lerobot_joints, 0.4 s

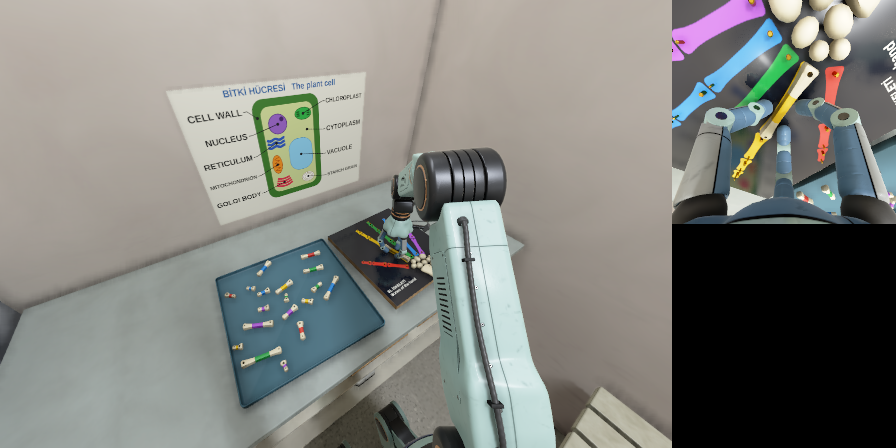R joints 35 36 83 7 55 -144, 442 -320 38, -4 1 -100, -28 96 3, 31, tips 0 -23 147, 20 12 147, -20 11 147. Torso joints 165. Base. Camera 52 165 646, 65 -41 -64, -53 -85 0
{"j1.pos": 34.5, "j2.pos": 35.6, "j3.pos": 82.8, "j4.pos": 6.7, "j5.pos": 55.1, "j6.pos": -144.4, "grip.pos": 22, "thumb_x.pos": 0.0, "thumb_y.pos": -23.4, "thumb_z.pos": 146.6, "index_x.pos": 20.3, "index_y.pos": 11.6, "index_z.pos": 146.7, "middle_x.pos": -20.5, "middle_y.pos": 11.4, "middle_z.pos": 146.7, "t1.pos": 165.3, "forward.pos": 0.0, "left.pos": 0.0, "turn_left.pos": 0.0}

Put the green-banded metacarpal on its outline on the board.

{"j1.pos": 34.6, "j2.pos": 34.5, "j3.pos": 82.6, "j4.pos": 6.6, "j5.pos": 56.4, "j6.pos": -144.3, "grip.pos": 22, "thumb_x.pos": 0.0, "thumb_y.pos": -23.6, "thumb_z.pos": 147.0, "index_x.pos": 20.5, "index_y.pos": 11.9, "index_z.pos": 146.6, "middle_x.pos": -19.6, "middle_y.pos": 11.4, "middle_z.pos": 147.3, "t1.pos": 165.3, "forward.pos": 0.0, "left.pos": 0.0, "turn_left.pos": 0.0}
